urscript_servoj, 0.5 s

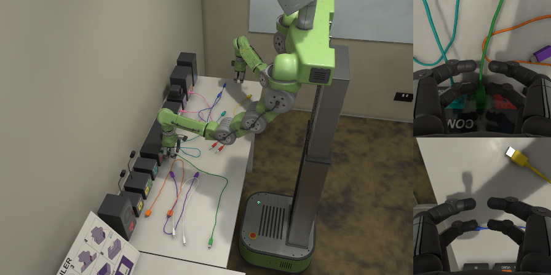R joints 50 -5 46 64 132 132 -9, 356 -525 925, 1 0 -100, -1 100 0, 14, tips 18 -15 130, 18 15 131, -18 15 131, -18 -15 131. L joints -8 32 3 61 138 122 56, 586 126 888, -4 0 -100, 0 100 0, 15, tips 18 15 130, 18 -15 130, -18 -14 130, -18 15 131. Torso joints 818. Base. Camera 60 1323 2249, 20 -69 -70, -97 -24 -4
servoj([0.8737, -0.0866, 0.7975, 1.1188, 2.3032, 2.3027, -0.1523]) # right
rq_move(227) # right
set_thumb([0.018, -0.015, 0.130]) # right
set_index([0.018, 0.015, 0.131]) # right
set_middle([-0.018, 0.015, 0.131]) # right
set_ring([-0.018, -0.015, 0.131]) # right
servoj([-0.1381, 0.5544, 0.0477, 1.0731, 2.4169, 2.1230, 0.9773]) # left
rq_move(225) # left
set_thumb([0.018, 0.015, 0.130]) # left
set_index([0.018, -0.015, 0.130]) # left
set_middle([-0.018, -0.014, 0.130]) # left
set_ring([-0.018, 0.015, 0.131]) # left
set_torso([0.818])
set_base([0.000, 0.000, 0.0000])

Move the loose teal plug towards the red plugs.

servoj([0.8760, -0.0891, 0.7992, 1.1207, 2.3035, 2.3036, -0.1550]) # right
set_index([0.018, 0.015, 0.130]) # right
set_middle([-0.018, 0.015, 0.130]) # right
servoj([-0.2554, 0.3887, 0.2158, 1.2474, 2.2230, 2.4114, 0.6336]) # left
set_thumb([0.018, 0.016, 0.130]) # left
set_middle([-0.018, -0.016, 0.131]) # left
set_base([0.000, 0.000, -0.0012])
